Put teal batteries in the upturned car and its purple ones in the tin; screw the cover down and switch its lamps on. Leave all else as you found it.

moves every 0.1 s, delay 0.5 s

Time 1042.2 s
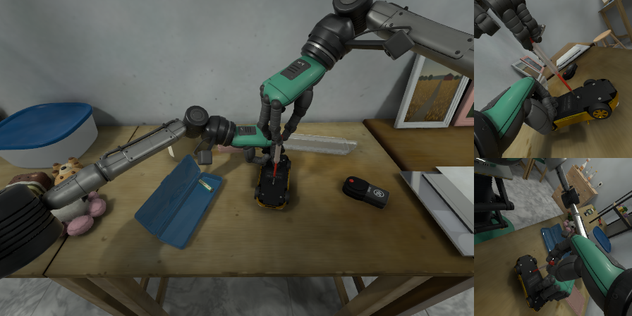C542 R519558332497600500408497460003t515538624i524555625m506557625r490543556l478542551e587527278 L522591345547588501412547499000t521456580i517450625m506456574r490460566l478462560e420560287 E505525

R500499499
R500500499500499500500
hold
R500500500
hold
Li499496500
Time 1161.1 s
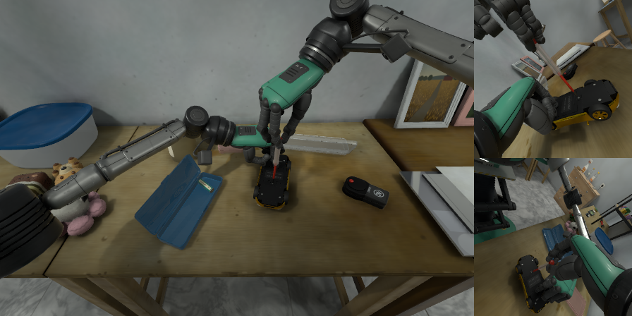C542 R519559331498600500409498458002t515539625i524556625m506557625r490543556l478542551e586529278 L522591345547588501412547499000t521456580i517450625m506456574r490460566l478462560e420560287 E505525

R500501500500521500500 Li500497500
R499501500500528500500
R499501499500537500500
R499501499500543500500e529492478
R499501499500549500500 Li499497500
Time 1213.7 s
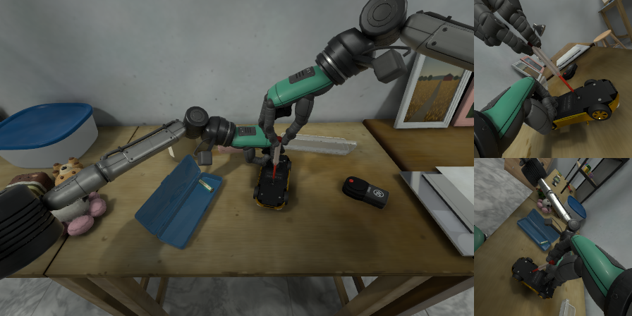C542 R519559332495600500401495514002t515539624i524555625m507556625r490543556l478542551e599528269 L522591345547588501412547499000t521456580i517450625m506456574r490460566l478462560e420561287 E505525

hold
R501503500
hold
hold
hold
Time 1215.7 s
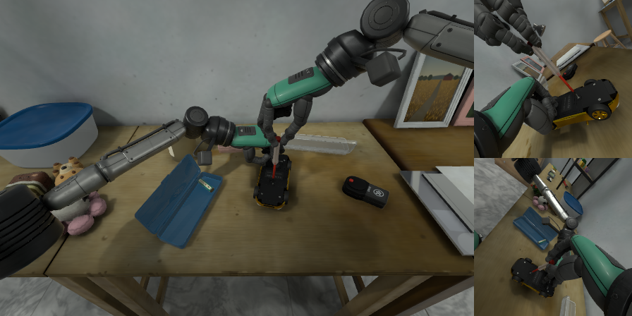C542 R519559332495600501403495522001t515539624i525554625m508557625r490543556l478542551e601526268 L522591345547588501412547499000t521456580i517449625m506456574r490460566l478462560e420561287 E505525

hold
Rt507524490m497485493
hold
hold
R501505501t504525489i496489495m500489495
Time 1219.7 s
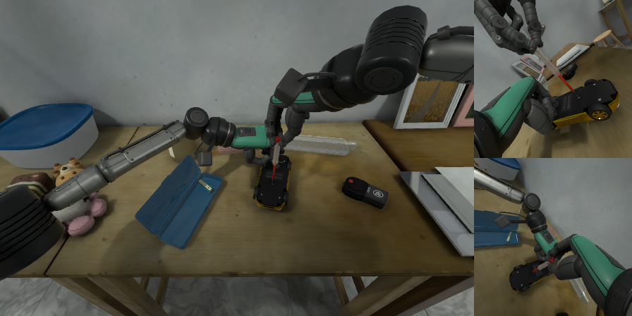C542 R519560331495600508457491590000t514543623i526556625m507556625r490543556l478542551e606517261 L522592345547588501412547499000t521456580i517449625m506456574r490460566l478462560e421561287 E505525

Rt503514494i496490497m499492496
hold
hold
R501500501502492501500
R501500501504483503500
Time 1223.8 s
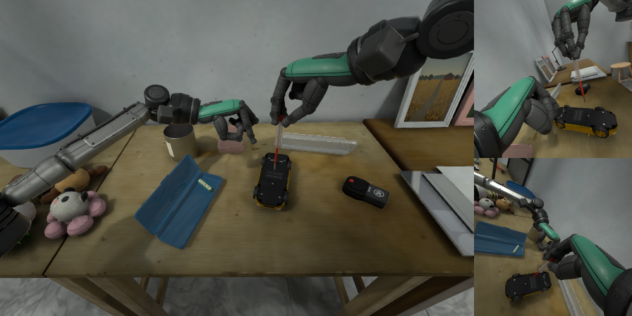C542 R520548330478597513435476572000t515545622i525559627m505551623r490543556l478542551e612521254 L506572347563574476424553463000t521456580i518455624m506456574r490460566l478462560e410557284 E505525

L502497485472489488500e487519478
L504497484472490488500e488516478
L505497484472489488500
L505498484473490488500
L503499489482493492500
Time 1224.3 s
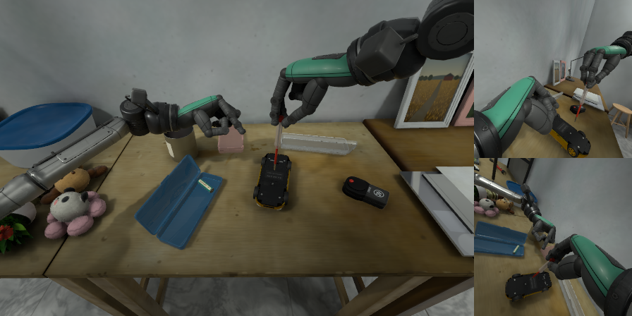C542 R520548330478597513435476572000t515545622i525559627m505551623r490543556l478542551e612521254 L501564344582542460444539426000t521456580i518453624m506456574r490460566l478462560e402561276 E505525

hold
Rt502520490i495482492
hold
hold
hold
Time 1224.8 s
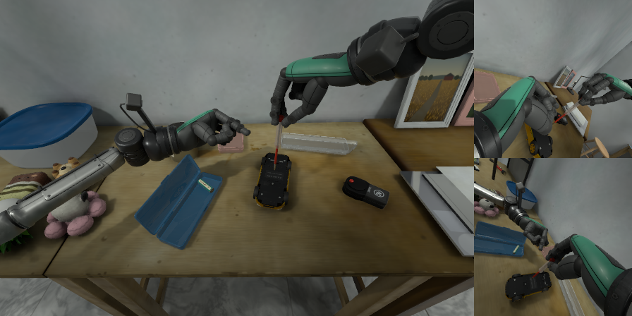C542 R520548330478597513435476572000t515545622i525559627m505551623r490543556l478542551e612521254 L503561336594505466466506406000t521456580i518453624m506456574r490460566l478462560e395567266 E505525

hold
R500499499
hold
hold
hold
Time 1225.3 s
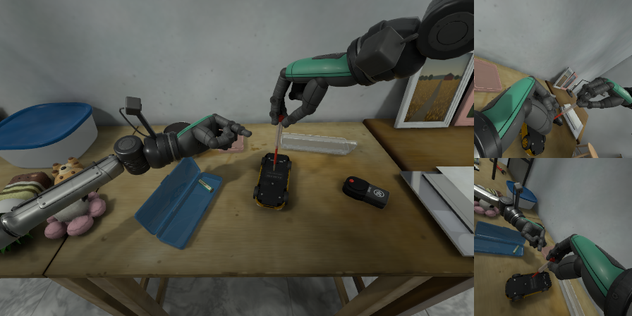C542 R520548330478597513435476572000t515545622i524560627m505551623r490543556l478542551e612521254 L503561335595500468468500405000t521456580i518453624m506456574r490460566l478462560e394567265 E505525

Lt500499502i499496501m500500501
Lt499501516i499486504m500499510
Lt497517537i501464504m499487533
Lt495546540i502455502m499457547
Lt496550524i504462498m501443536l501499500
Li505478497m502453514
Lt499516498i504489498m501480502
Lt500507498i503492497m500492499
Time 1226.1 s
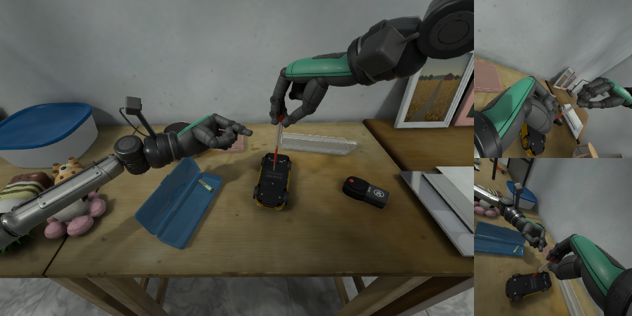C542 R520548330478597513435476572000t515545622i524560627m505551623r490543556l478542551e612520254 L503561335595500468468500405000t520456591i517445627m506456582r490460566l478462560e394567265 E505525

hold
hold
Rt501520490m500494497 L504499498t499492502i500503500m500506500
L508498496t499487501i500508499m500512500
L511498495t500486501i500507499m500512500
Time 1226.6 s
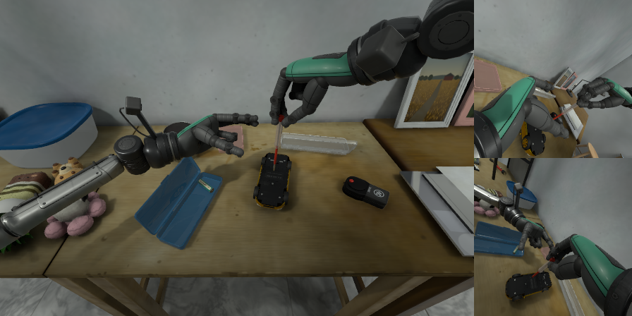C542 R520548330478597513435476572000t515545622i524560627m505551623r490543556l478542551e612520254 L503561335595500468468500405096t515510624i523400626m506396626r490460566l479461560e394567265 E505525

L511499495t500489500i500505498m500512500
L510499495t500489500i500507499m500512500
L510498496t500488500i500512500m500512500
L510498496t500489500i500513500m500512500
L510499496t500490500i500512500m500512500
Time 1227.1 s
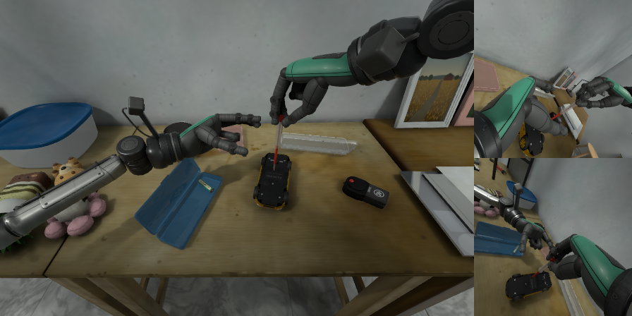C542 R520548330478597513435476572000t514545622i524560627m505551623r490543556l478542551e612520254 L505560334595500468468500405081t515501625i523406627m506403625r490460566l479461560e394567265 E505525

L507499496t500491500i500512500m500512500
L503499498t500491500i500511500m500505500
Lt500497500i500505500m500505500
Lt500496500i500503500
Lt501494498i500503499m500504499r500500499l500500499
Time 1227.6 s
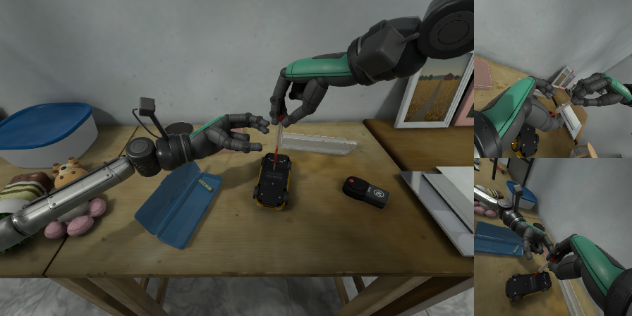C542 R520548330478597513435476572000t514545622i524560627m505551623r490543556l478542551e612521254 L510560332595500468468500405047t515484625i523421625m506422625r490460566l479461560e395567267 E505525

Lt500498500i500501500m500501500r500500499l500501500
Lr500499500
Lr500500501
hold
Rt500520491 Ll500499500
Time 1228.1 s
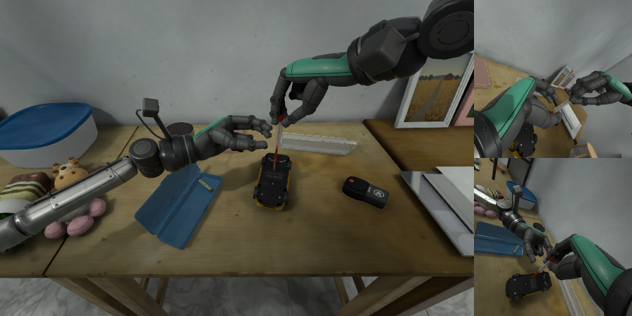C542 R520548330478597513435476572000t514545622i524560627m505551623r490543556l478542551e612521254 L512560332595500468468500405026t515474625i523433625m506433625r490460566l479461560e396567267 E505525

hold
hold
hold
hold
hold
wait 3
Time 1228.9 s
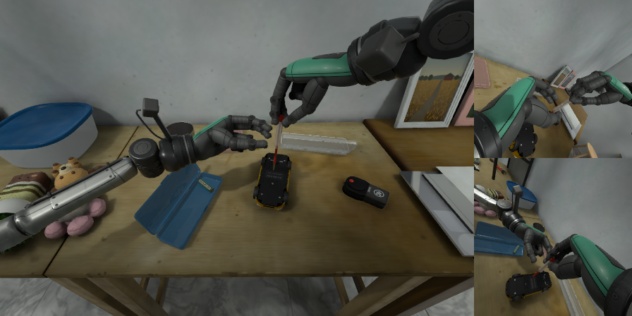C542 R520548330478597513435476572000t514545623i524560627m505551623r490543556l478542551e612521254 L512560332595500468468500405025t515473625i523434625m506433625r490460567l478461560e396567267 E505525

hold
L504499499
L507499498
L510499497
L510500497
L510499497
L509499497
L506499498
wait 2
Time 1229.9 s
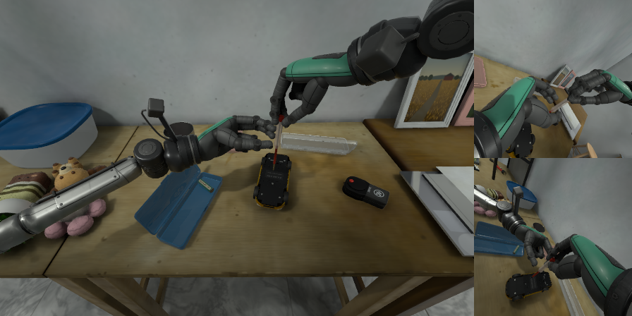C542 R520548330478597513435476572000t514545623i524560627m505551623r490543556l478542551e612520254 L514560331595500468468501405025t515473625i523434625m506433625r490460567l478461560e397567268 E505525

hold
Lt500493500i500505500m500505500
hold
Lt500494500i500505500m500505500
Lt500494500i500505500m500505500
Lt500494500i500505500m500505500
Lt500494500i500500499m500505500
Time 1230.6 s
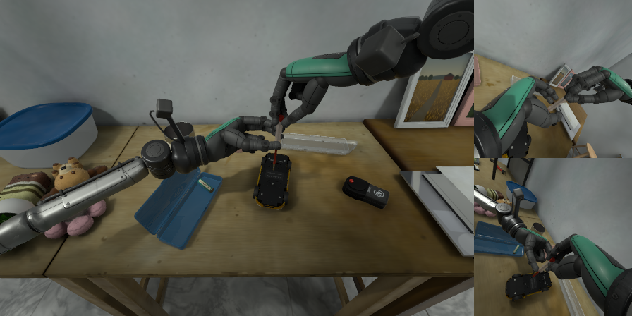C542 R520548330478597513435476572000t514545623i524560627m505551623r490543556l478542551e612520254 L517560330595500468468501405025t515473625i523434625m506433625r490460567l478461560e398566270 E505525

R500499500 Lt500495498i500503499m500502499r500500499
Lt501491496i499505498m500503497r500500497l501500498
Lt501487495i499508498m500506496
Rt500520490i497482493m500494497 Lt501488496i499507498r500500497l501500497
Lr500500497
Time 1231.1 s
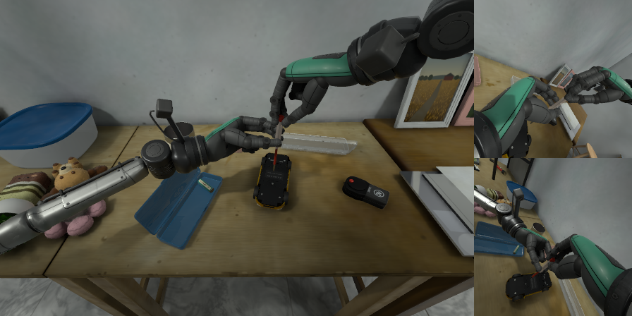C542 R520548330478597513435476572000t514545623i524560627m505551623r490543556l478542551e612521254 L517560330595500468468500405009t515465625i524440626m506440626r490460567l478461560e398566270 E505525

Lr500500497l501500498
Rt504519490i496488495m501491495 Lm499505498r500500497l500500498
Rt504516492
Lr500500497l500500498
hold
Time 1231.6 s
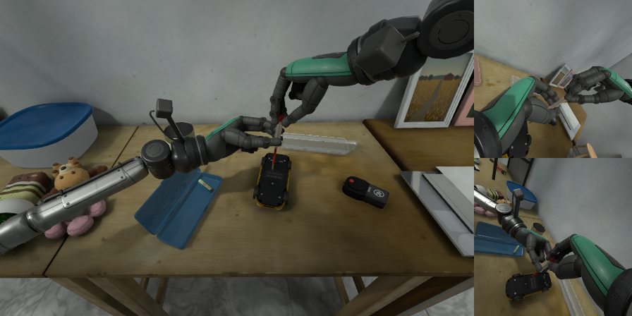C542 R520548330478597513435476572000t514545623i525559627m505552623r490543556l478542551e612520254 L517560330595500468468500405007t515463624i524441625m506441625r490460563l479461557e398566270 E505525

Lr500499498l500499498
hold
hold
Lr499499499l500499499
R501499499
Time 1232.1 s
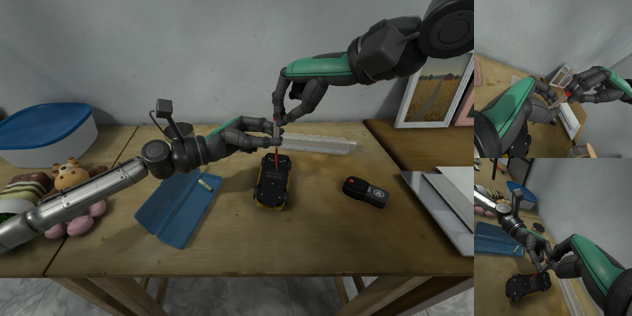C542 R520548330478597513435476572000t515549621i524550624m507553624r490543556l478542551e612520254 L517560330595500468468500405006t515463624i524441625m506441625r490460559l479461554e398566270 E505525

R503496496t502512494i498494497m499492496r500501498l500501498
R504492495t502503498i499498500m499497499 Lr500499499l500499499
R503486496t501494501i500503501m499502501r500501498
R501484498t501494501m499502501r500500501l501499501
R500489499t501495501i501502501r500499503l501498503
Rr500498504l501498504
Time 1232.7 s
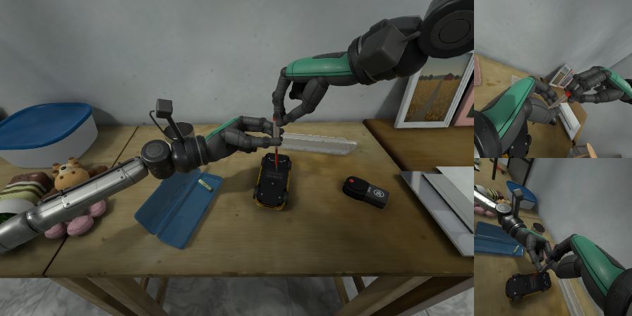C542 R520548330478597513435476572000t515549621i524550624m507553624r490543556l478542551e612520254 L517560330595500468468500405006t515463624i524442625m506441625r490459557l478459552e398566270 E505525

Rt500493502i500501501m500502501r500498506l501498506
Rt500497502i500497500m500497501r500498509l501498507
Rt500495501i499500500m500501500
R499499501499496497500t500491501i500509500m501508500r500499503l500500502
R497498503498490494500t500487501i500515501m501514500r500500501l500500501
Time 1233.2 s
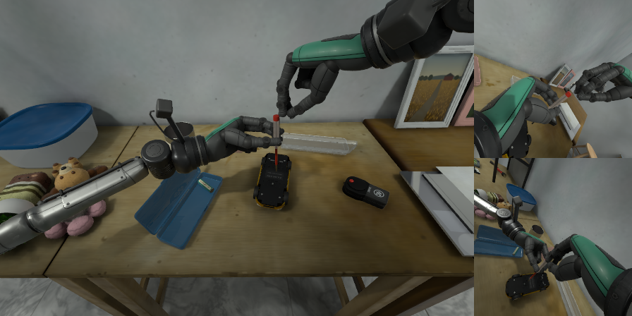C542 R521543328478597513435476572000t515543622i525554626m505555625r490543557l478541552e612519253 L517560330595500468468501405006t515463624i524442625m506441625r490458556l478458551e398566270 E505525

R495496504498486492500i500513500m501510500
R494496504497485492500t500495500i499506499
R495496504497485491500
R495497504497485491500
R495496503498485491500e481491516
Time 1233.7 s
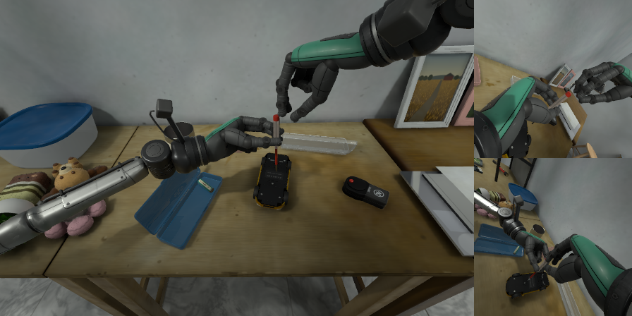C542 R521542329480597511432478570011t515533624i524558626m506560626r490540566l479539559e612519254 L517560330595500468468501405006t515463624i524442625m506441625r490458556l478458551e398566270 E505525

R495496503498486492500
R496496502498490494500
hold
R500500500500499499500
hold
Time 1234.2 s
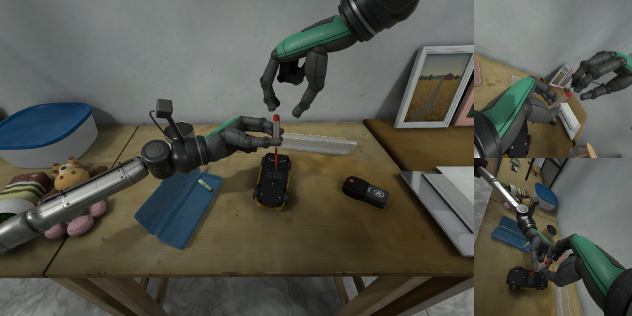C542 R519541330493600503414493551026t515526624i524567625m507567625r490540566l479539560e604517263 L517560330595500468468500405006t515463624i524442625m506441625r490458556l478458551e398566270 E505525

hold
R500499500
hold
hold
R497504501498500497500
